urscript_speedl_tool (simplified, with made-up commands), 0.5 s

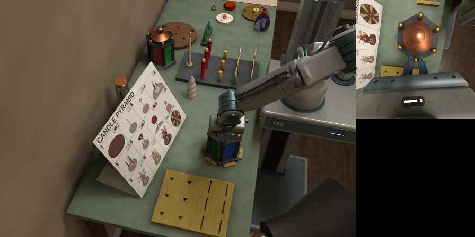R 152 972 759, 2 96 27, 100 -1 -5, 13. Base. Camera 1145, 0 76 65, 100 0 0

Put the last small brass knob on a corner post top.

speedl(in_tool([-0.005, 0.001, 0.010, 0.00, 0.00, 0.00]), a=5)
rq_move(255)
set_base([0.000, 0.000, 0.000])
